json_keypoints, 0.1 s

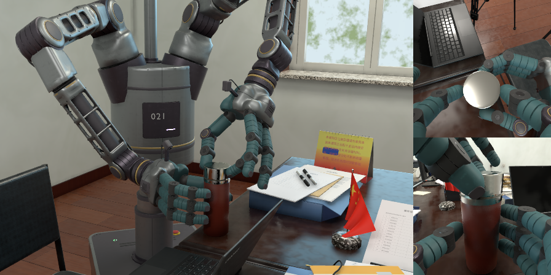R 833 -18 847, 84 53 -9, 54 -84 0, 63, tips 0 -48 233, 37 43 234, 0 43 234, -37 43 234. L 839 1 949, 28 -55 -79, -89 -45 -1, 64, tips 0 46 231, 37 -124 232, 0 -46 234, -37 -124 232. Camera 2007 -422 1319, -92 30 -23, 31 95 1
{"right": {"points": [732.3, -82.1, 857.5, 811.0, 17.0, 846.9, 855.5, -53.4, 846.8], "thumb": [0.0, -48.4, 232.6], "index": [36.8, 43.0, 233.7], "middle": [0.0, 43.2, 233.9], "ring": [-36.8, 43.4, 233.8]}, "left": {"points": [804.8, 67.0, 1043.7, 801.4, -17.4, 948.8, 876.0, 20.3, 949.4], "thumb": [0.0, 46.4, 231.5], "index": [36.8, -124.0, 232.2], "middle": [0.0, -45.5, 234.0], "ring": [-36.8, -124.3, 231.8]}}

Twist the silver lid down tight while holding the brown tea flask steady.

{"right": {"points": [732.3, -83.0, 859.5, 808.6, 18.5, 848.9, 855.7, -53.0, 848.8], "thumb": [0.0, -50.8, 232.6], "index": [36.9, 43.9, 233.7], "middle": [0.0, 44.2, 233.9], "ring": [-36.9, 44.3, 233.8]}, "left": {"points": [801.5, 62.5, 1044.3, 801.4, -22.5, 949.5, 875.8, 20.0, 950.0], "thumb": [0.0, 48.5, 231.5], "middle": [0.0, -46.3, 233.9], "ring": [-36.9, -124.0, 231.9]}}
